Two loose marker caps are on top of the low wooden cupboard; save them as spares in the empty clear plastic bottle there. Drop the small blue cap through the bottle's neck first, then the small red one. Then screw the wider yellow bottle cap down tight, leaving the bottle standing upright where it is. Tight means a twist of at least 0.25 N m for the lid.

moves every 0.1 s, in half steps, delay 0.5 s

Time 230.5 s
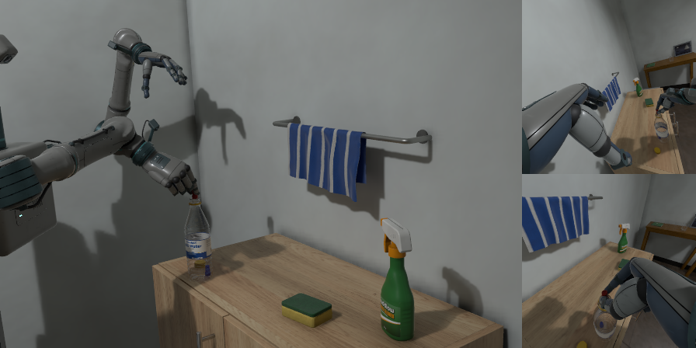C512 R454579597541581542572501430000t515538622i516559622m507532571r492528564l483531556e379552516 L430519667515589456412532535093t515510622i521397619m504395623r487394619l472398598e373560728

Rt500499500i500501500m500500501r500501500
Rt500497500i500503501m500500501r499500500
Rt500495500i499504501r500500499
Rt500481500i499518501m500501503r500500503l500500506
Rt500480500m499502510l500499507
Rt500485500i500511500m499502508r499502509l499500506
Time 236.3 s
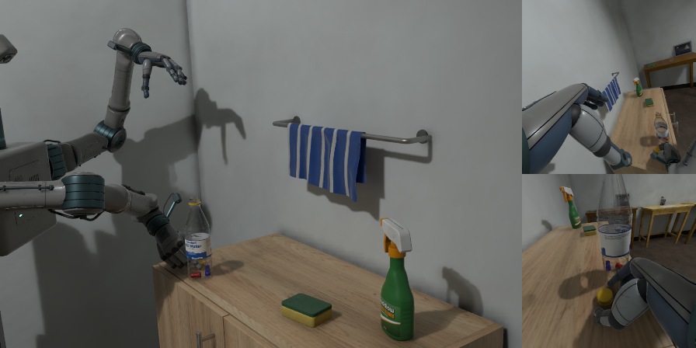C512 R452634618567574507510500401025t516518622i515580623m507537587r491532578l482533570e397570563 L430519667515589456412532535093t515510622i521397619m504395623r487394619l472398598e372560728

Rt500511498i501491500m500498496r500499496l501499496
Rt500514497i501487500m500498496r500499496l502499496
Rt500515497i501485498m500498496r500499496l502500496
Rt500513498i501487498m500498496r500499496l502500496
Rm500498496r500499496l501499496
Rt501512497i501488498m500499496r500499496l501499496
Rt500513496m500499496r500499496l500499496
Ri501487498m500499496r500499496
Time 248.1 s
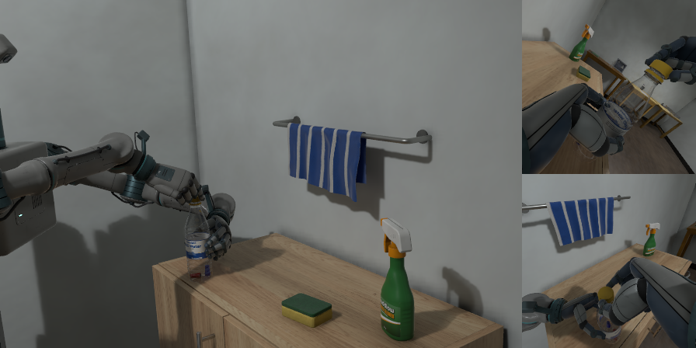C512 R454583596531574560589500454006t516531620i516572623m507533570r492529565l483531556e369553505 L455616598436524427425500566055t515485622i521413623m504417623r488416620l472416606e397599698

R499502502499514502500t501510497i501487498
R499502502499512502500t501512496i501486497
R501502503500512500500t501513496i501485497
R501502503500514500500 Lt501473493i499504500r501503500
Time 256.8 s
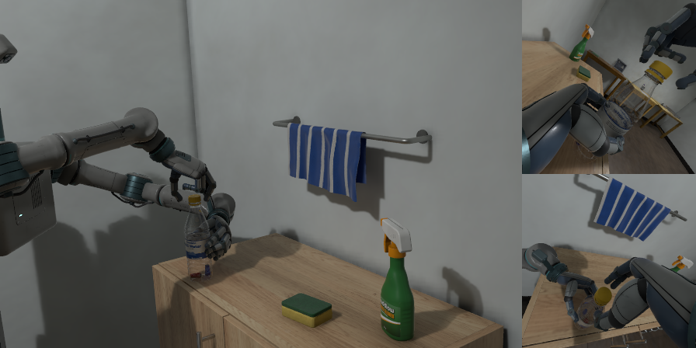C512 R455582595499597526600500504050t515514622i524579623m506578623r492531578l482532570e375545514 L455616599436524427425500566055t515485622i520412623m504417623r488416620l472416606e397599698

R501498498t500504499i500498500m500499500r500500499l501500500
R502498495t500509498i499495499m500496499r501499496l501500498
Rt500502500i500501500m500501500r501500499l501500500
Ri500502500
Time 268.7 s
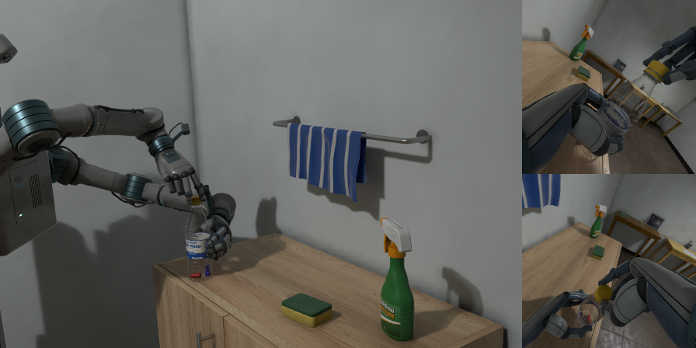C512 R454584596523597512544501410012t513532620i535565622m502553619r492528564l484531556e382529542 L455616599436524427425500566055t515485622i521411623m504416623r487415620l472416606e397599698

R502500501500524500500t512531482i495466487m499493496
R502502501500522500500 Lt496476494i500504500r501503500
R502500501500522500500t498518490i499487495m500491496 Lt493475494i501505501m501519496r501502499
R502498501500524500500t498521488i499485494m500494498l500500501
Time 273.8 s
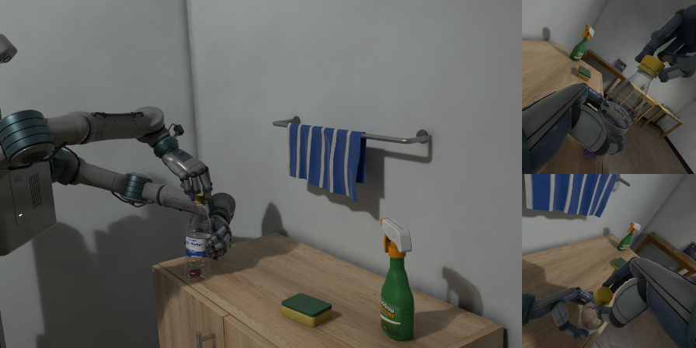C512 R459584598513598517579500439028t515523622i524566623m506565623r491532578l482532570e382533534 L455616599436523427425500566056t515485622i521411623m504417623r487417620l472416606e397599698

Rt503525491i498486496m499488494r500499496
Rt503529489i497484496m500487494r500499496l502499496
R496500498t504531488i497483495m500486494r500499496l501499496
R493500497r500499496l501499496
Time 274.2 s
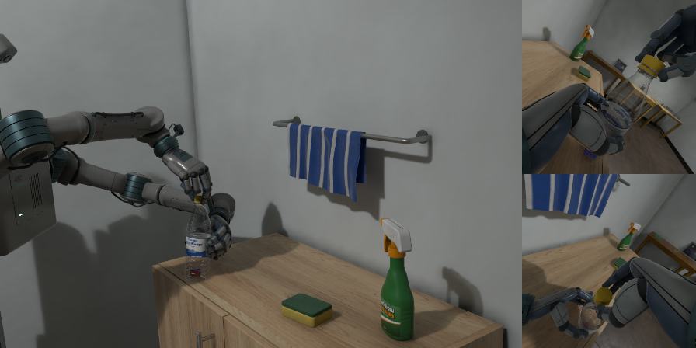C512 R459584598513598517579500439025t515524622i524565623m506562623r491532578l482532570e382533534 L455616599436523427425500566056t515485622i521411623m504417623r487417620l472416606e397599698

R491502496r500499496l501499496
R493502497r500499496l501500497
R492502499r500499496
R492502499i497482495m498486493r500499496l500501498
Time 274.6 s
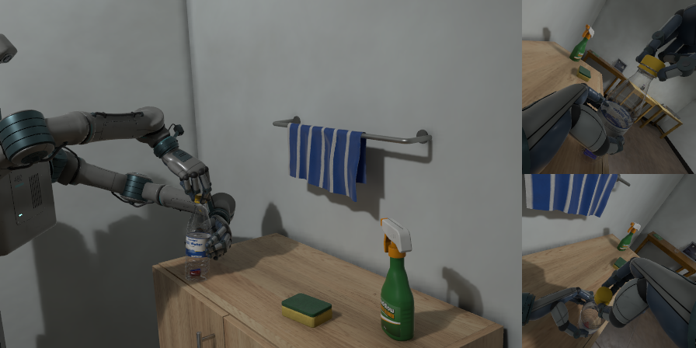C512 R458584598513598517579500439022t515526622i524565623m506561622r492530574l483531565e382533534 L455616599436523427425500566056t515485622i521411623m504417623r487417620l472416606e397599698

R491500496 Lt501473493i500502500
R491500496t504534485i497480494m499484492r500500496l500501499
R491500496t504530488i497482495m500487494l500501499
R492500499t504531486i497480494m500486493r500500497
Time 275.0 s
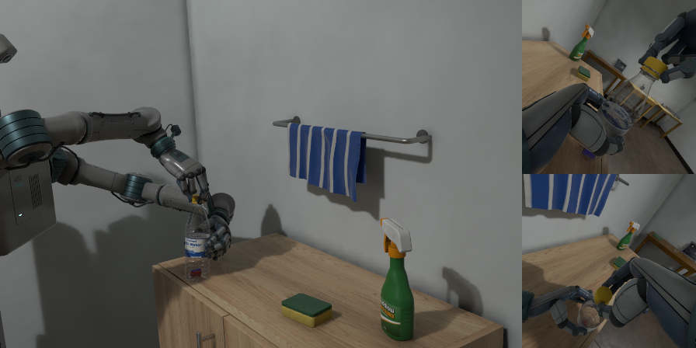C512 R457584597513598517579500439022t515526622i524565623m507561622r492529569l484530560e381533532 L455616598436523427425500566056t515486622i521412623m504417623r487417620l472416606e397599698

Rt505535483i496478493m498483492r500500497 Lt503472493i500501500r499503500
Rt505539480i496476492m498481490
Rt506540479i495475491
Ri496474491
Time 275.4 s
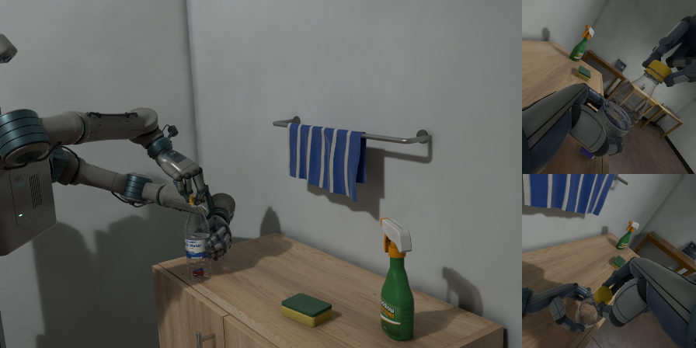C512 R455584596513598517579500439022t515526622i525565623m507561622r492528566l483531558e380532531 L455616599436524427425500566056t514486622i521413623m505417623r487417620l472416606e397599698

Rt504529487i498481494m501487493 Lt505472493
R498500499t501509498i500494499m501496499r500500499
Rt498498500i496501500m500506502r500500501
Rt498496500i499502500m499507502r500500501
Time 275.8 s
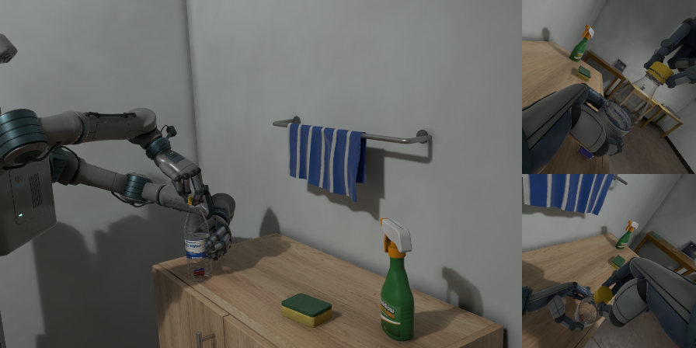C512 R454584596513598516579500439021t515527622i524565623m504560622r492528564l483531557e379532530 L455616599436524427425500566056t513486622i521413623m505417623r487417620l472416606e397599698

Rt498494500i499503500m499509501l500500501
Rt499490500i499509499m501518501r500500504l499501504
Rt500493500m502519500r499502509l500500506
Rt500496500i498506498m503512500l500500510
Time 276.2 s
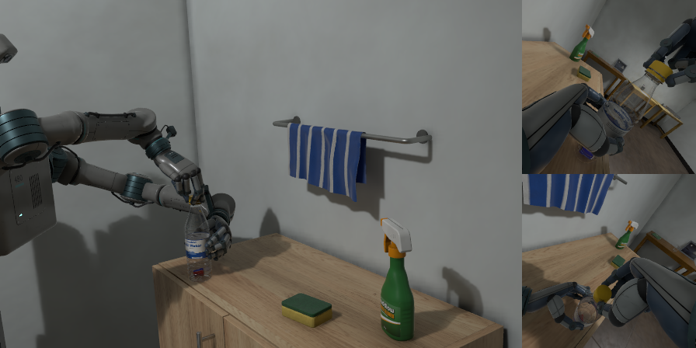C512 R454584596513598516579500439020t517527622i525568623m504558621r492528564l483531557e379532530 L455616599436524427425500566056t514486622i521412623m505417623r486417620l472416606e397599698

Rm501502500r499502508l500501507
Rt500501500m501497500r500501503
R502498501i499499500r500501503l500501502 Lt499473493i500503500
R507498503500498500500i499498501l500500504
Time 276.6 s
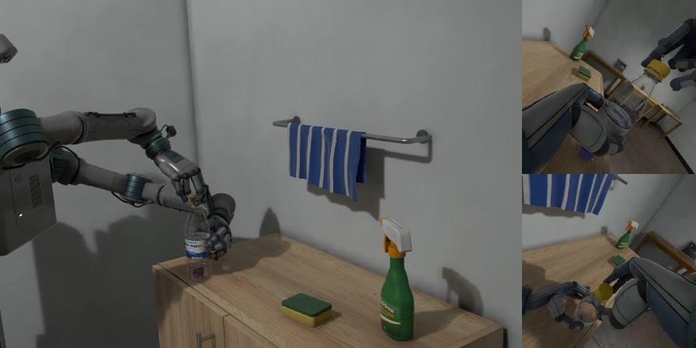C512 R454584596513598517579500439040t515520622i525576623m504572623r492528567l482532559e379532530 L455616599436523427425500566056t516486622i521412623m504417623r486417620l472416606e397599698

R510498507i500497501
R507500505i501497501l500500502
Rl500500501
Lt498473494r501503500
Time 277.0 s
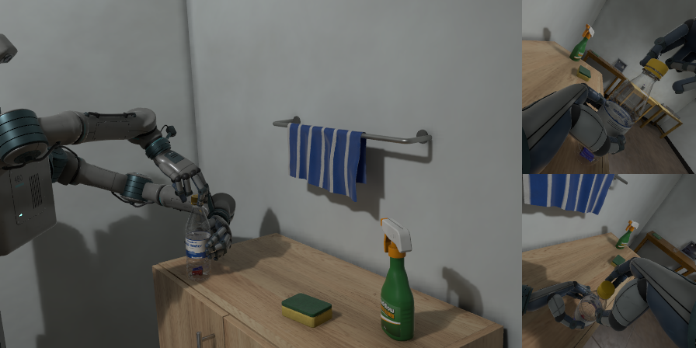C512 R454584596513598517579500439046t515518622i523581622m506578623r491531576l482532567e379532530 L455616599436523427425500566056t518485622i521411623m504417623r486418620l472416606e397599698

hold
R503500499499500502500i500499500
R512500497
R519500497
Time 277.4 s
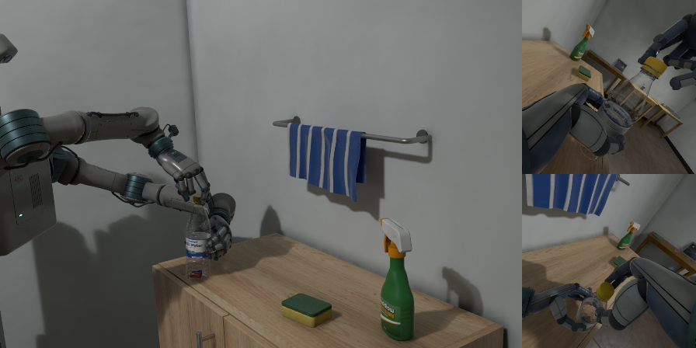C512 R455584597513598517580500440044t515519622i523578623m507577622r491531578l482532570e380532531 L455616599436523427425500566055t517485622i520413623m504417623r486417620l472416606e397599698

R512500497 Lt498473493
hold
R500500500
hold
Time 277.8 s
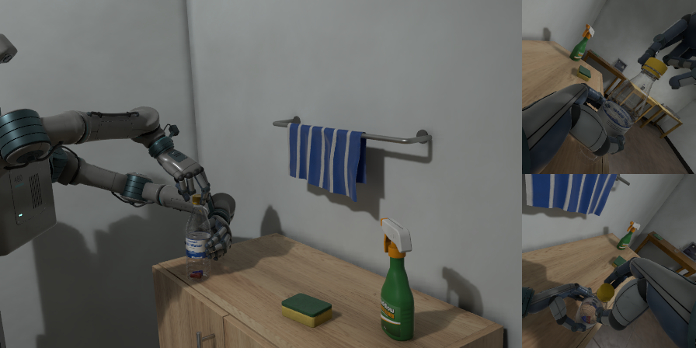C512 R456584597512598516580500439043t515519622i524577623m507577622r491531578l482532570e380532532 L455616599436523427425500566055t517485622i520413623m504417623r487417620l472416606e397599698

Rt500504500i500495500m500496500
hold
Ri500495500m500496500 Lt497474493
Rt500503500i500494500m500496500
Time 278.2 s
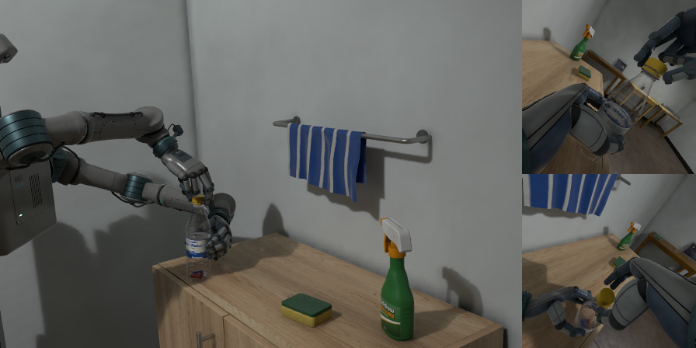C512 R458584596512598516580500439043t515519622i524577623m507577622r491531578l482532570e381533532 L455616599436523427425500566055t516485622i520413623m504417623r487417620l472416606e397599698

Rt500503500i500495500m500496500
Rt500499500i500494500m500496500
Ri500494500m500496501
Ri500494499m500496500
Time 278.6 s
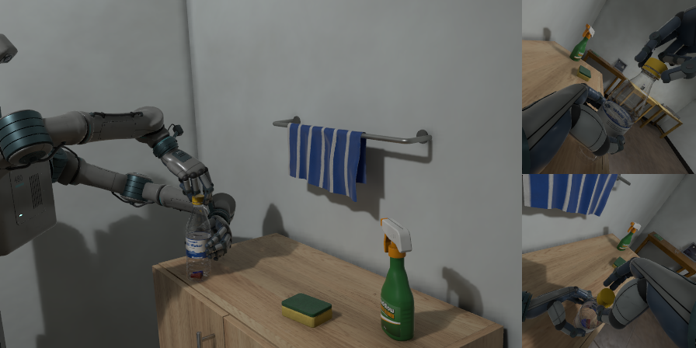C512 R458584596512598516580500439036t515522622i524572623m507573622r491531578l482532570e381533532 L455616599436523427425500566055t516485622i520413623m504417623r487417620l472416606e397599698

Ri500494499m500496500
Ri499500500m500495500
Ri500502500m500495500
Rm500495500
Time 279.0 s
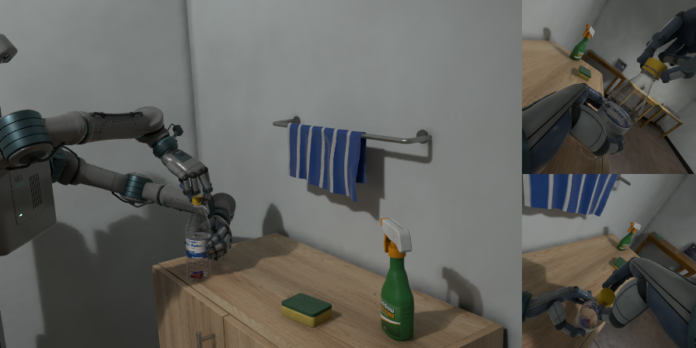C512 R458584596512598516580500440030t515522622i524566623m507569622r491531578l482532570e381533532 L455616599436523427425499566055t516485622i520412623m504417623r487417620l472416606e397599698

Rt501512498i500496499m500496498r500500499
Rt503529491i498487497m499489494r500499496l501500497
Rt505542481i497479493m498481489l501499496
Rt504539483i497481494r500499496l502499496
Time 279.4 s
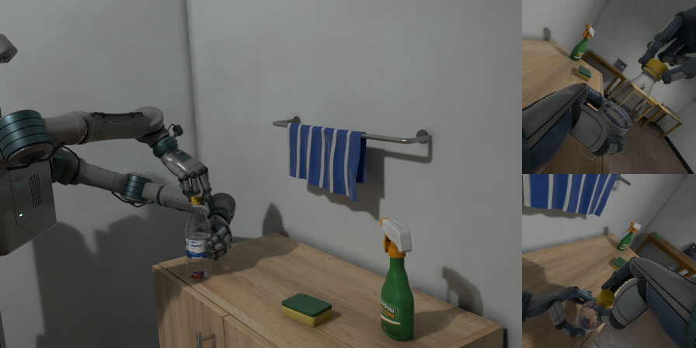C512 R458584596512598516580500439028t514520622i523563623m507564623r491531578l482532570e381533532 L455616599436523427425500566055t515485622i520413623m504417623r487417620l472416606e397599698

Rt503529489i498487496m501484493r500499496l502500496
Rt504531487i497487495m505483492r500499496l502500496
Rt503529489i497487496m505485493r500499496l501499496
Rr500499496l500499496
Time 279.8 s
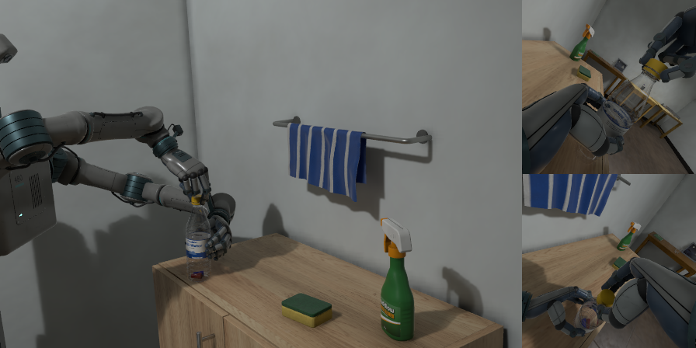C512 R458584596512598516580500439023t515523622i523561622m506563623r492531577l482532568e381533532 L455616599436523427425500566055t515485622i520413623m504417623r487417620l472416606e397599698

Ri498486496r500499496l500499496
R500500500500502500500r500499496
R500500500500508500500r500499496l500501498
R500500500501516498500t502532487i497485495r500500496
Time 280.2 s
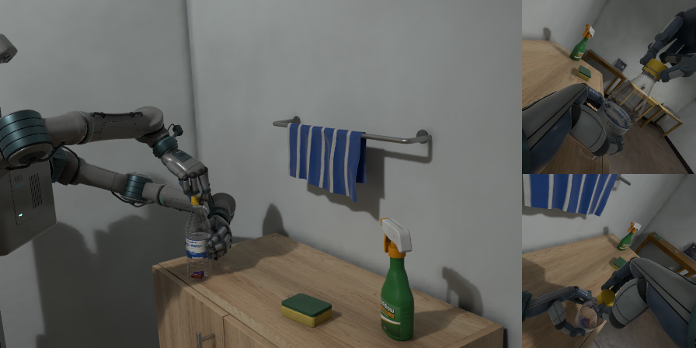C512 R458584596512598516580500440022t515524622i523560622m506563622r492530572l484531563e381533532 L455616599436523427425499566055t515485622i520413623m504417623r487417620l472416606e397599698

R500500500501518498500t501530488i497486496r500500496l500501499e506498516
R500500500500518500500
R500500500500518500500t504530489i498487496r500500497
R500500500498518499500
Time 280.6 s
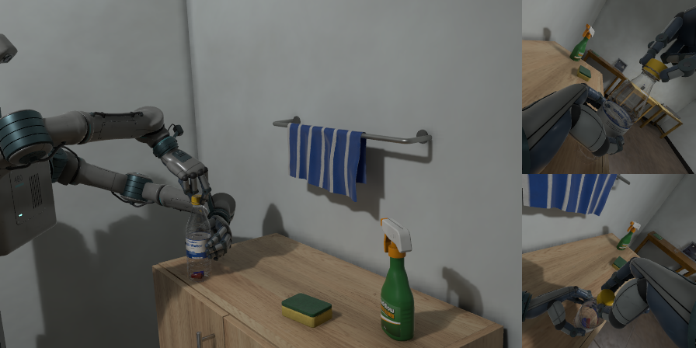C512 R458584596512598516579501438023t516524622i524560622m507563622r492528568l484530558e381533533 L455616599436523427425499566055t515485622i520413623m504417623r487417620l472416606e397599698

R499500502498518499500
R499500502500518500500t508530488i497489496
Lt500474493
Rt511534486i497487496m497481491
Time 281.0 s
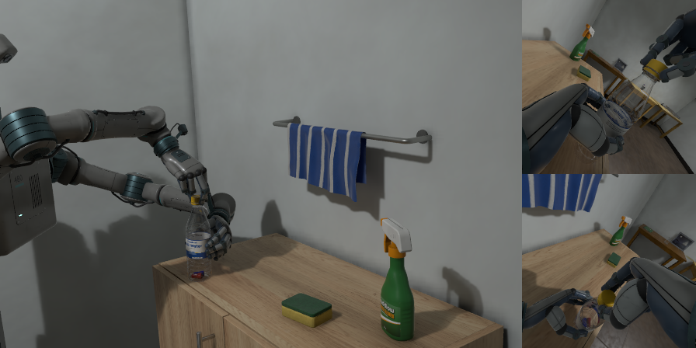C512 R458584596514598515570501428023t512524621i523559622m507563623r492528565l483531557e382532536 L455616599436523427425499566055t515485622i521413623m504417623r487417620l472416606e397599698

Rt512538482i497485494m497479489
Rt513542479i497483493m498477487
R500500500500504500500
R500500500500510500500t513540480i497482493m500476487
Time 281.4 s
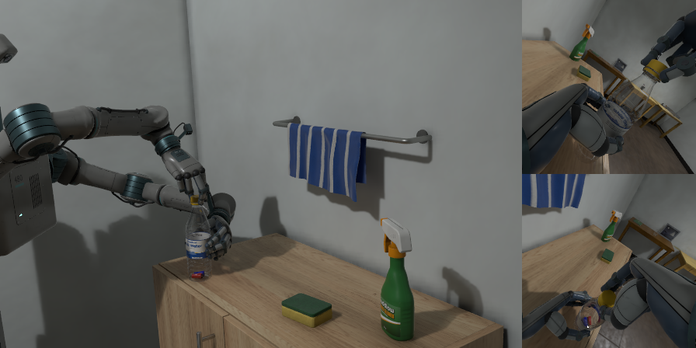C512 R458584596516598513560501420022t510524621i524558622m508563623r492528564l483531556e383530540 L455616599436523427425500566055t514485622i521413623m504417623r487416620l472416606e397599698

R500500500498516499500
R499500502498518499500
R501500503501518498500 Lt501475494m500521495
R500500500501512498500t515540480m497474486
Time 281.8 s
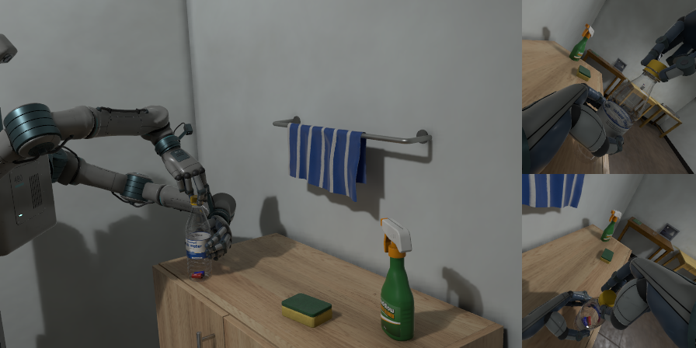C512 R458584596516598513560501420021t510525621i524558622m506564623r492528564l483531556e383530540 L455616599435523427425500566055t514485622i521412623m504416623r487416620l472416606e397599698

hold
hold
Rt517540480i495482493
R502500501500502500500
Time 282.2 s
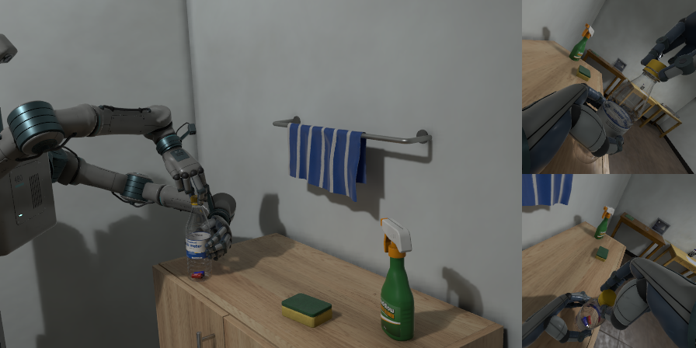C512 R458584596517598511551501414021t509525621i525558622m508565623r492528564l483531556e383530544 L455616599435523427425500566055t514485622i521412623m504416623r487416620l472416606e397599698

R502500501500506500500
R500500500500512500500
R500500500500514500500t516540479i494481492
R499500502500512500500
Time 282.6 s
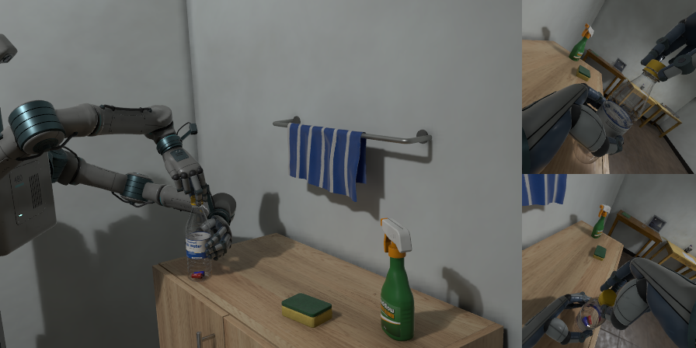C512 R458584596518598511549501413021t509526621i525558622m505565623r492528564l483531556e383529545 L455616599435523427425500567055t515485622i521412623m503416623r487416620l472416606e397599698

Rt517540479i492480492
Ri490480491
hold
hold
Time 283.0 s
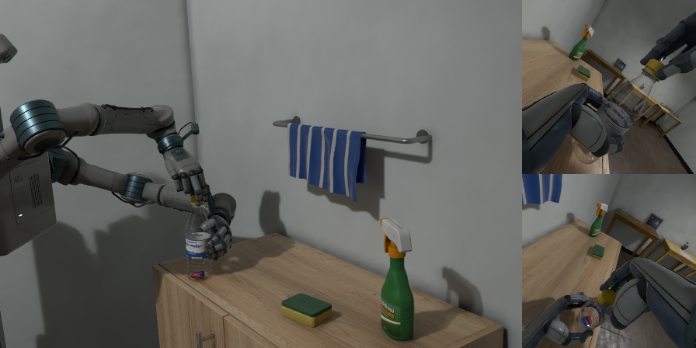C512 R458584596518598510544501410020t511526621i526558622m505564623r492528564l483531556e384529546 L455616599435523428425500567055t515485622i521412623m503416623r487416620l472416606e397599698

Rt513530488i496484495m501482492
Rt504509498i500494499m501495498r500500499 Lt503475494
R500500500500504500500t499499500i502499500m500502500r500500499
Rt500498499i502502500m499504500r499500500
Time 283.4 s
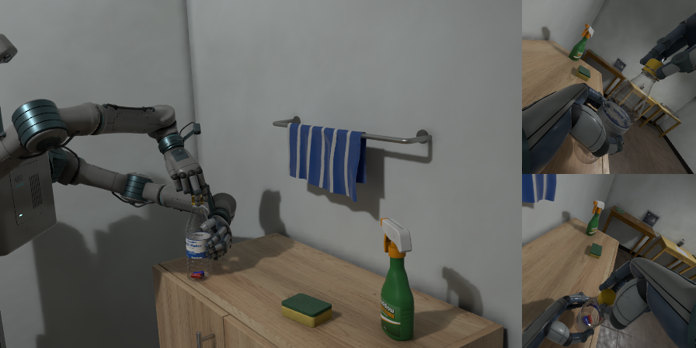C512 R458584596518598509542501409021t512525621i526558622m504564623r492528564l483531556e384529548 L455616599435523428425500567055t515485622i520412623m503416623r487416620l472416606e397599698

Rt501496500i501505501m499505500r500500501l500500501
Rt503485500i501520500m501518500r500501505l500500502
Rt503488501i499523499m501522499r500501505l500500507
Rt502493500i497520498m502514499l500500510 Lt499475494i500503501
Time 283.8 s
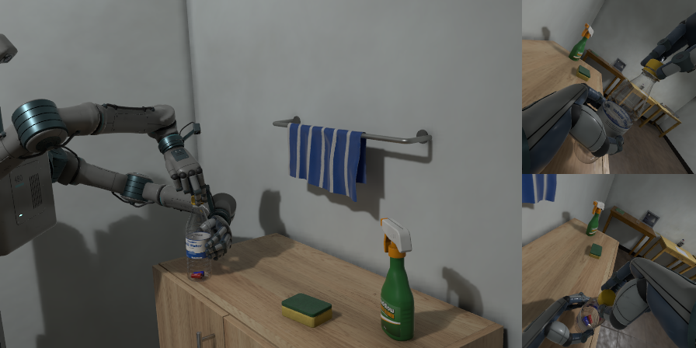C512 R458584596518598509541501409023t512524621i525560622m505564623r492528564l483531556e384529548 L455616599435523428425500567055t515485622i520412623m503416623r487416620l472416606e397599698

Rt501500501i497506499m502502500r499501505l500500506
Rt501501500i499499499m501496500
Rt501501500i500497500r500501503l500501502
Rm500498500r500501503l500501502
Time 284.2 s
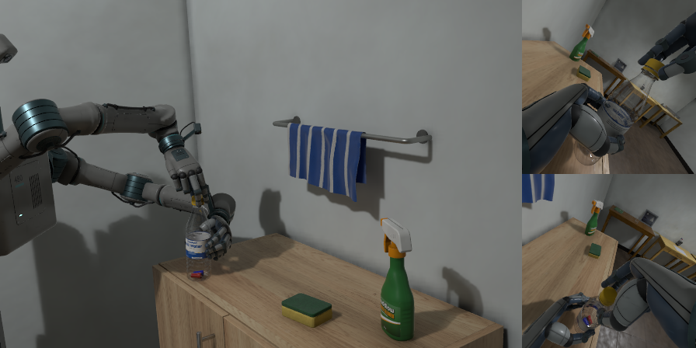C512 R458584596518598509540501408045t513515622i527573624m504577623r492529567l483531558e384529548 L455616599436523427425500566055t517485622i520412623m503417623r487417620l472416606e397599698

Rr500501503l500501502
Rr500501503l500501505 Lt497474494
R500496500
R498484499l500501502
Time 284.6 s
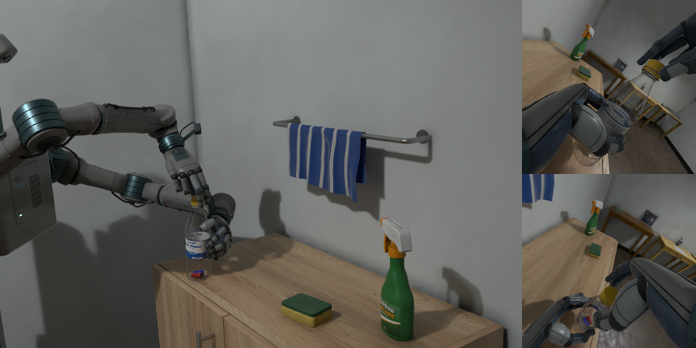C512 R458584596518598509540501408057t515512622i524584623m506584623r491530573l482531565e384529548 L455616599436523427425500566056t517485622i520411623m503417623r487417620l472416606e397599698

R491470496l500500501
R479458493l500500501
R465454489
R451458487
R441466485
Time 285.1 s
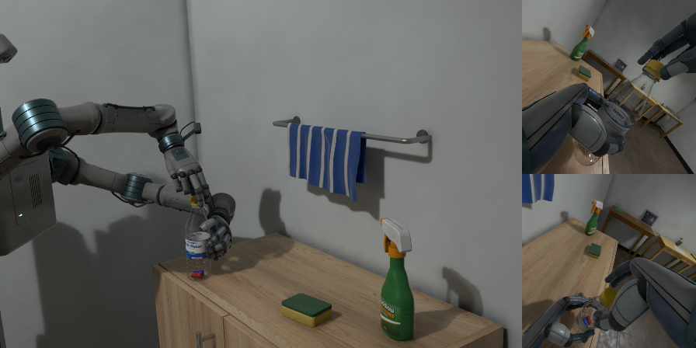C512 R458583596518598509540501408055t515512622i524583623m506583623r492531578l482532570e384529548 L455616599436523427425500566056t516485622i520412623m503417623r487417620l472416606e397599698

R439470484e469478467
R443472486e470482469
R455480489
R468486493
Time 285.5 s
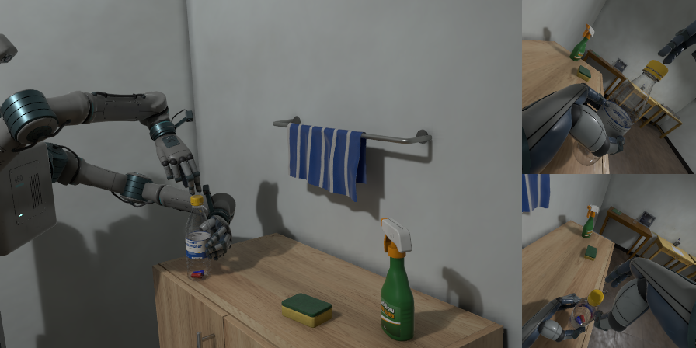C512 R452574594518598509540501408055t515512622i524583623m506583623r492531578l482532570e380524546 L455616599436523427425500566056t516485622i520412623m503417623r487417620l472416606e397599698

R484492497
hold
R502502501498500499500
hold
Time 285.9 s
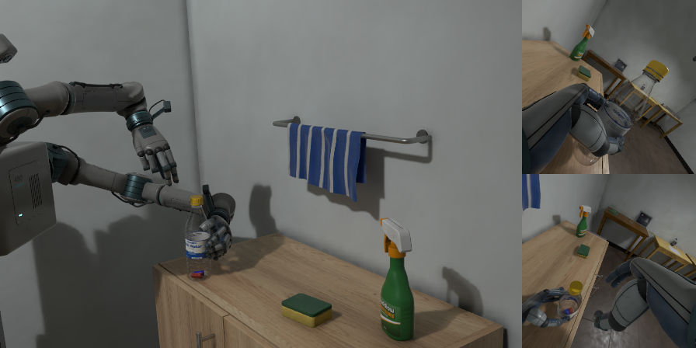C512 R439568591519598509540501408055t515512622i524583623m506583623r492531578l482532570e373519539 L455616599436523427425500566056t516486622i520412623m503417623r487417620l472416606e397599698

R500500500500500500500
Lt498481496i500502500m502514497r500502500
Lt499494499i500501500m501504499r500501500
Lt500501500i500499500m500499500r500499500l500499500
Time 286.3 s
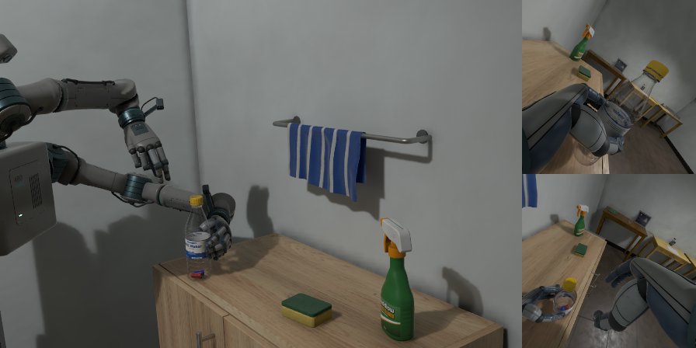C512 R436566591518598509540501408055t515512622i524583623m506583623r492531578l482532570e370517537 L455616599436523427425500566056t515486622i520412623m503417623r487417620l472416606e397599698

Lt500503500i500496499m499497500r500496500l500497499
Lt500505500i500494499m499494500r500493500l500494498
Lt500518499i500485496m500482499r500484500l500490496
Li501490497m501485499r501486499
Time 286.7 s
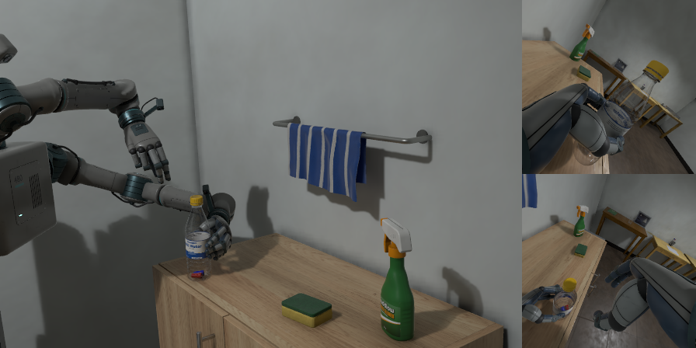C512 R436566591519598509540500408055t515512622i524583623m506583623r492531578l482532570e370517537 L455616599436523427425500566056t515486622i520412623m504417623r487417620l472416606e397599698

Lt500511500i501497499m501491500l500492496
hold
hold
Lt500499500
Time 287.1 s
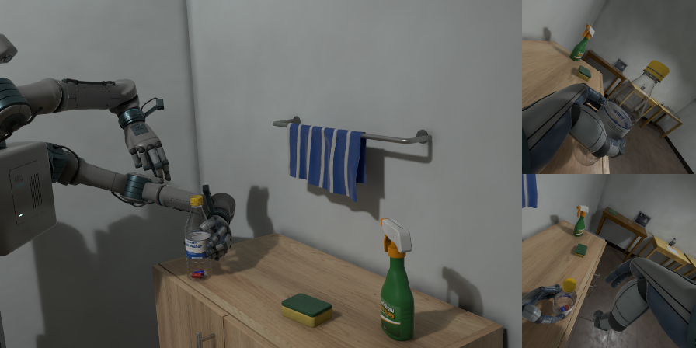C512 R436566591519598509540500408055t515512622i524583623m506583623r492531578l482532570e370517537 L455616599436523427425500566067t515491622i520407622m503412623r487412620l472412605e397599698

hold
hold
hold
L503500503
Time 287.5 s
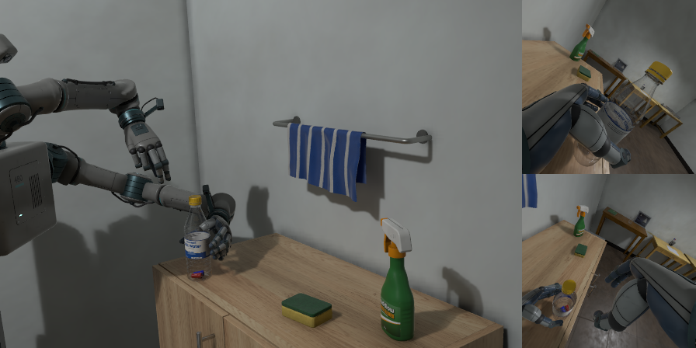C512 R436566591519598509540500408055t515512622i524583623m506583623r492531578l482532570e370517537 L455616599436523427425500566090t515506622i521401620m504399623r488400619l472402601e397599698

L510498511
L519496521
L531494533
L540492544
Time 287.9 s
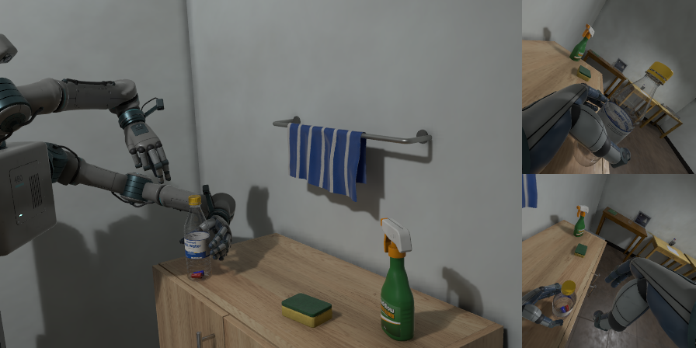C512 R436566591519598509540500408055t515512622i524583623m506583623r492531578l482532570e370517537 L455616599436523427425500566089t515505622i521401620m504399623r488399619l472402600e397599698

L543488547
L545482548
L541478546
L536478542
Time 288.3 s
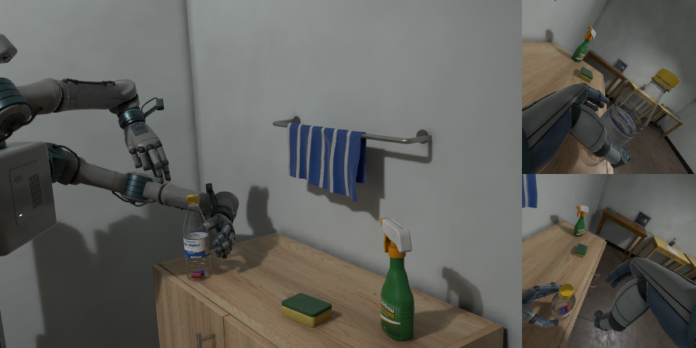C512 R436566591519598509540500408055t515512622i524583623m506583623r492531578l482532570e370517537 L458615602436523427425499566089t515505622i521401620m504399623r488399619l472402600e398599698

L529480532
L521486522
L512492512
L503498503
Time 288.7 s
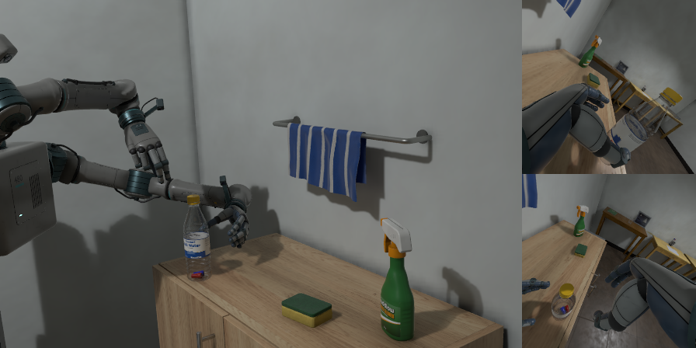C512 R436566591519598509540500408055t515512622i524583623m506583623r492531578l482532570e370517537 L468612613436523427425500566089t515505622i521401620m504399623r488399619l472402600e401595696

hold
hold
hold
hold
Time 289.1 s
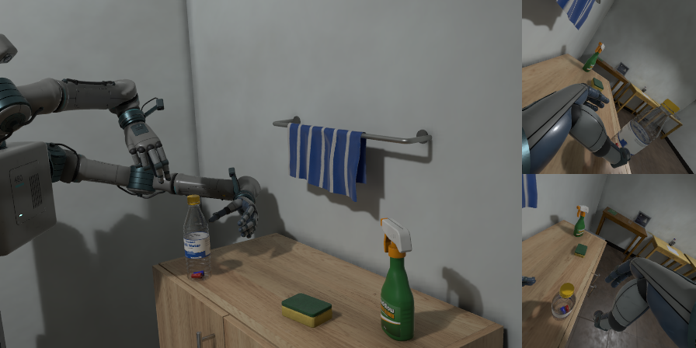C512 R436566591519598509540500408055t515512622i524583623m506583623r492531578l482532570e370517537 L474608619436523427425500566089t515505622i521401620m504399623r488399619l472402600e404591693

hold
hold
hold
hold
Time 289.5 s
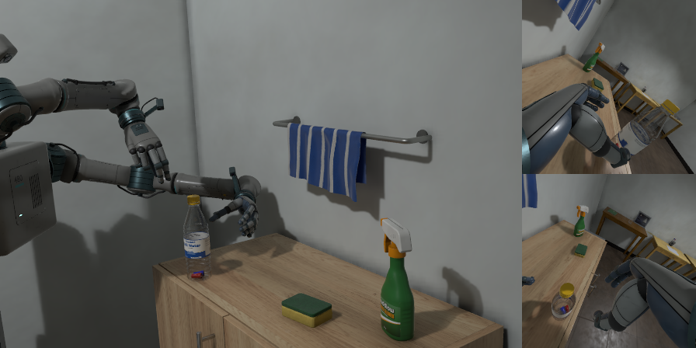C512 R436566591519598509540500408055t515512622i524583623m506583623r492531578l482532570e370517537 L473608619436523427425500566089t515505622i521401620m504399623r488399619l472402600e404591693

hold
hold
hold
hold
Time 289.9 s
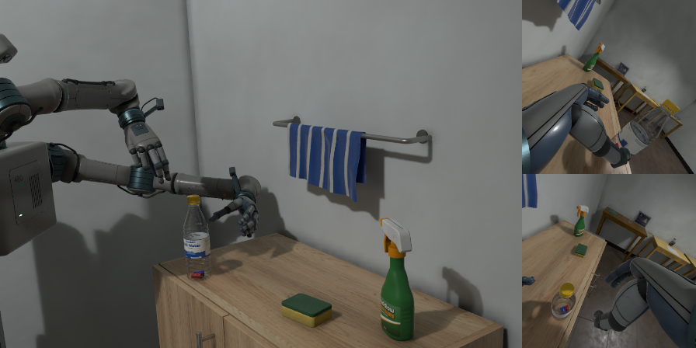C512 R436566591519598509540500408055t515512622i524583623m506583623r492531578l482532570e370517537 L473608619436523427425500566089t515505622i521401620m504399623r488399619l472402600e404591693

hold
hold
hold
hold
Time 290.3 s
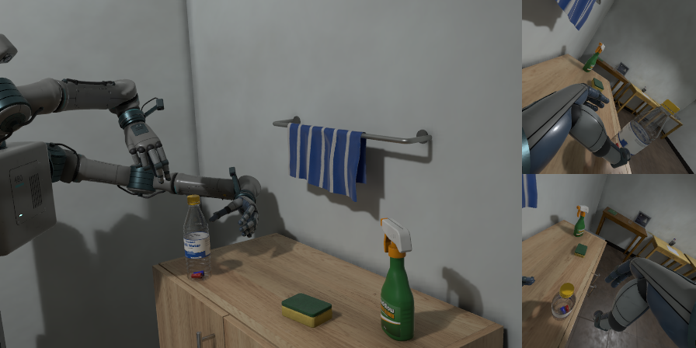C512 R436566591519598509540500408055t515512622i524583623m506583623r492531578l482532570e370517537 L473608619436523427425500566089t515505622i521401620m504399623r488399619l472402600e404591693

done
